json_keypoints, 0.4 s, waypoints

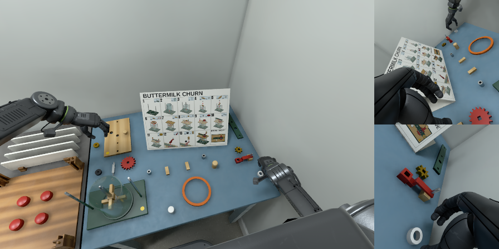R 362 -437 52, -5 -23 -97, 98 -22 0, 39, tips 12 13 105, 20 65 105, 6 65 105, -8 34 55, -18 33 50. L 584 211 253, -4 -4 -100, -8 100 -3, 31, tips 12 -17 105, 20 -61 105, 6 -61 105, -8 -34 55, -18 -33 50. Base. Camera 127 -19 811, 60 -15 -79, -25 -97 0
{"right": {"points": [368.5, -408.7, 168.7, 333.5, -430.3, 52.1, 391.3, -443.4, 52.2], "thumb": [12.4, 13.3, 104.7], "index": [20.1, 65.3, 105.2], "middle": [5.6, 65.1, 104.8], "ring": [-8.0, 33.8, 55.4], "little": [-18.3, 32.6, 50.0]}, "left": {"points": [589.6, 215.1, 373.1, 582.3, 236.0, 252.4, 586.1, 185.1, 254.2], "thumb": [12.4, -17.3, 104.8], "index": [19.6, -60.7, 105.4], "middle": [5.6, -61.1, 105.3], "ring": [-8.5, -34.0, 55.4], "little": [-18.2, -33.4, 49.6]}, "base": [0.0, 0.0, 0.000]}

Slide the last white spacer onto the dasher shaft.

{"right": {"points": [369.2, -408.9, 138.8, 334.1, -431.0, 22.3, 392.2, -443.7, 22.4], "thumb": [12.5, 13.2, 104.7], "ring": [-8.1, 34.0, 55.9], "little": [-17.6, 32.4, 49.4]}, "left": {"points": [590.4, 214.6, 372.6, 583.1, 235.5, 251.9, 587.0, 184.3, 253.8], "thumb": [12.5, -17.3, 104.8], "index": [19.7, -61.3, 105.9], "middle": [5.6, -60.8, 105.3], "ring": [-8.5, -34.4, 53.9], "little": [-18.1, -33.4, 49.8]}, "base": [-1.0, 0.0, 0.000]}
